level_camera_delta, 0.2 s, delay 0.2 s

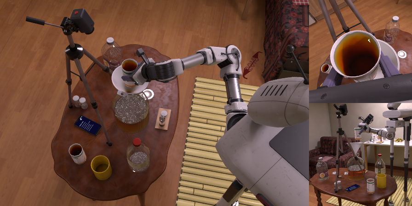R -102 1146 825, -63 64 43, 55 -2 83, 64. Base. Camera 1639, 0 86 51, 100 0 0

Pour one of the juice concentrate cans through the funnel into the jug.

R496502490500500500490
